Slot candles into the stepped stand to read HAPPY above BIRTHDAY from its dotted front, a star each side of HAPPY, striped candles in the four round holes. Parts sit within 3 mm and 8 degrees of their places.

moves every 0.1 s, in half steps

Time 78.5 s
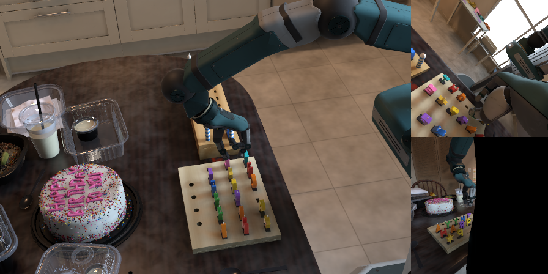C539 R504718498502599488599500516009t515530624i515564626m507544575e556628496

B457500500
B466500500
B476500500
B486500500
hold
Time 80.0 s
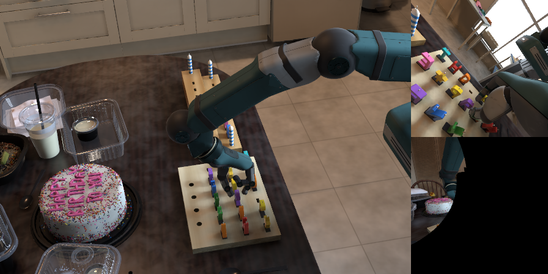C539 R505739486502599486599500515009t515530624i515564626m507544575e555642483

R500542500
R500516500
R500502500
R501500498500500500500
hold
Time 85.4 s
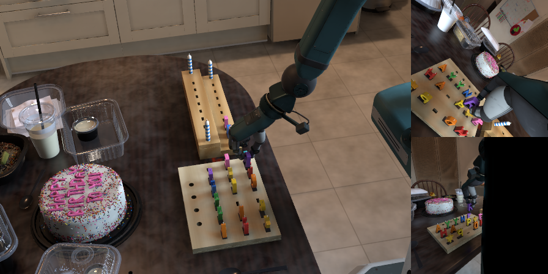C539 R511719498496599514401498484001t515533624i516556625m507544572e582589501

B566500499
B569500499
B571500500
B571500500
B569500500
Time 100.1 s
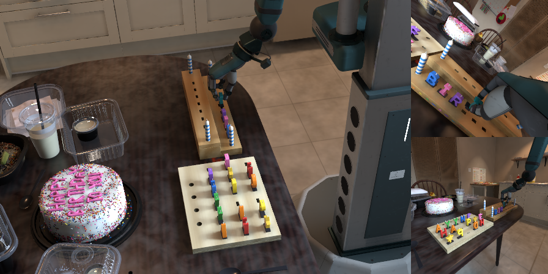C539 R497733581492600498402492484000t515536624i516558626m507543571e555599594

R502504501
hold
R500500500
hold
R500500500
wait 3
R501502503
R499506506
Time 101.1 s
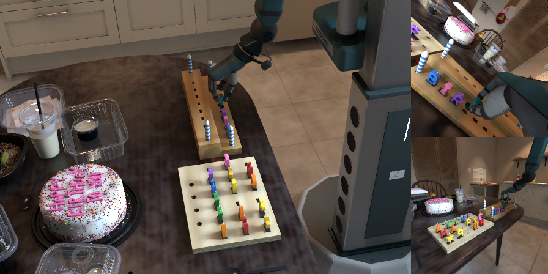C539 R498735581492600498402491484000t515536624i516558626m507543571e554600594

R499508506500502500500
R499510502
R500510500
R500512500
R500516500
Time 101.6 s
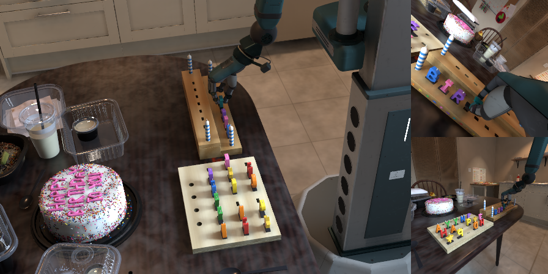C539 R497737582492600498402492485000t515536624i516558626m507543571e552602595

R500520500
R500520500
R500514500
hold
hold
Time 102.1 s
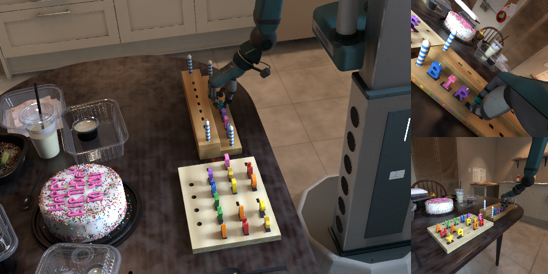C539 R497741582492600498402491485000t515536624i516558626m507543571e550606594

hold
Rt499501500i500498500
Rt500499500i500499500
Rt500498500i500502500
Rt500496500i499504500
Rt500494500i499507500m500500501
Rt500496500m500500502
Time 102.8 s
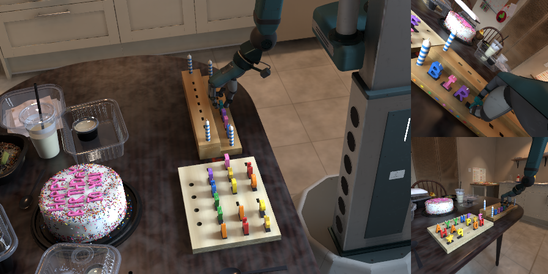C539 R497741582492600498402491485005t515532624i515561626m507543572e550606594

Ri500503499
hold
Rm499500501
hold
R500486500
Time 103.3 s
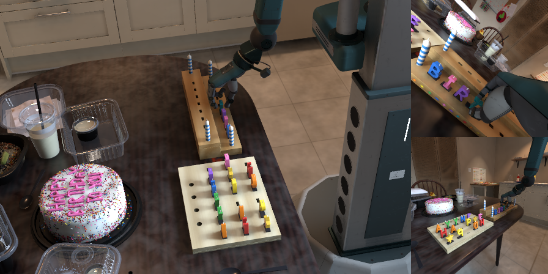C539 R497741582492600498402492485009t515530624i515564625m506543574e550606594

R498462499
R489434499502500496500
R474414499502500492500
R463412498503500488500
R463426498503500488500
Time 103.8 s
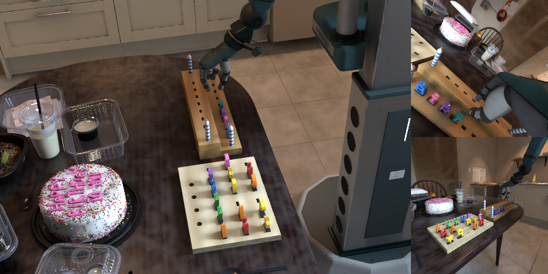C539 R492723581497600499401497484009t515530624i515564625m506543574e560594596

R474448499502500492500
R487476499
hold
hold
hold
B498500500
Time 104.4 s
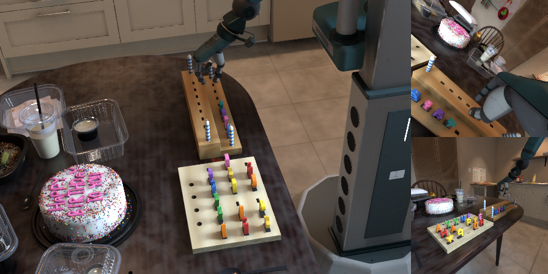C539 R490718581500600500401500485009t515530624i515564625m506543574e563591597

B492500500
B484500500
B474500500
B465500500
B457500500
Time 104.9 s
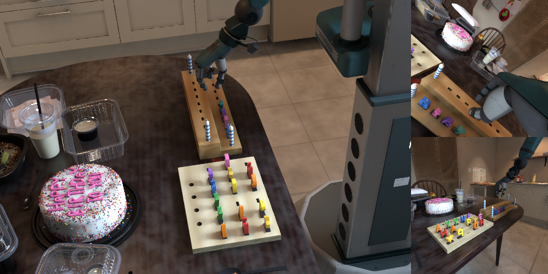C539 R491718574500600500401500485009t515530624i515564625m506543574e565591587

B450500499
B444500499
B438500499
B434500500
B429500499
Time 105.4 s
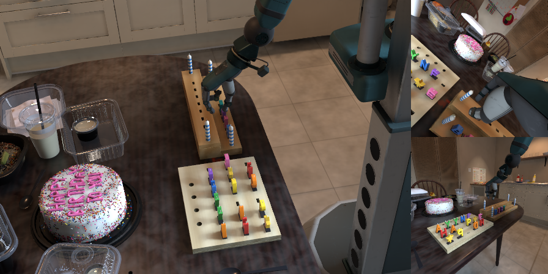C539 R496718542500600500401500485009t515530624i515564625m506543574e570591558

B428500499
B427500499
B427500500
B427500499
B429500499
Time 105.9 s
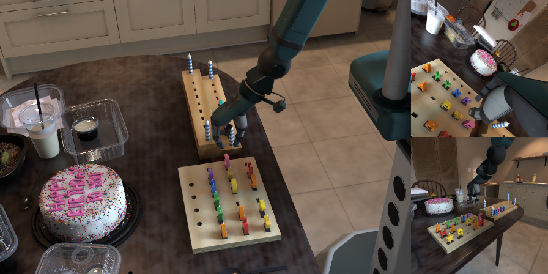C539 R502718505500600500401500485009t515530624i515564625m506543574e576591520

B433500499
B438500500
B445500500
B451500500
B458500499
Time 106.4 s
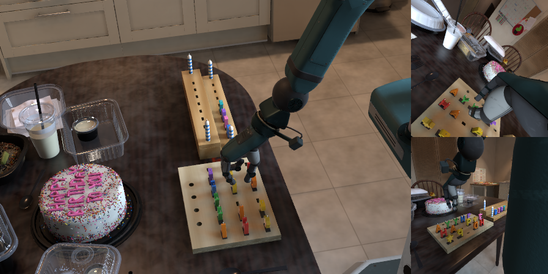C539 R507718475500600500401500485009t515530624i515564625m506543574e581591490

B466500499
B475500500
B484500500
B492500500
hold
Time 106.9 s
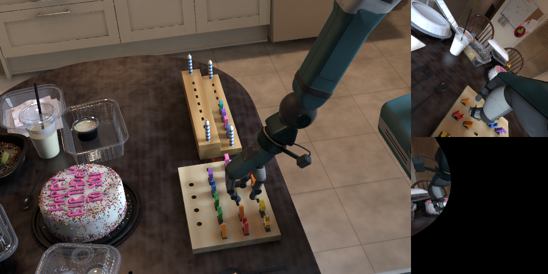C539 R509718463500600500401500485009t515530624i515564625m506543574e583591478

hold
hold
hold
R500524509502500501500
R499552517
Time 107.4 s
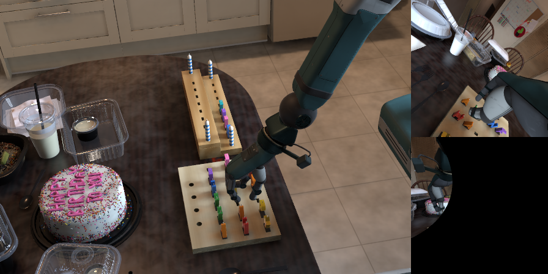C539 R509720464500600500401500485009t515530624i515564625m506543574e582592478

R497580521504498500500
R498592519504498500500
R500588513
R499570506
R501542503
